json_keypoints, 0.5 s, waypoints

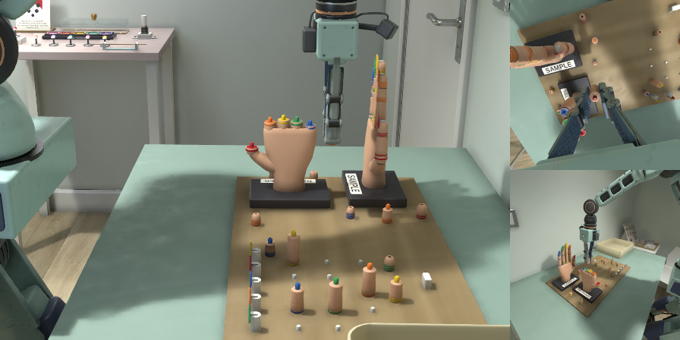R 498 258 165, 1 0 -100, 7 -100 0, 19. Base. Camera 456 -952 546, -6 93 -35, 100 7 0
{"arm": {"points": [497.8, 257.5, 284.7, 497.1, 277.3, 164.7, 499.9, 238.7, 164.6]}, "base": [0.0, 0.0, 0.000]}

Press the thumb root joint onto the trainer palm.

{"arm": {"points": [384.4, 313.2, 320.1, 383.6, 323.7, 200.1, 385.1, 303.5, 200.1]}, "base": [0.0, -0.1, 0.000]}
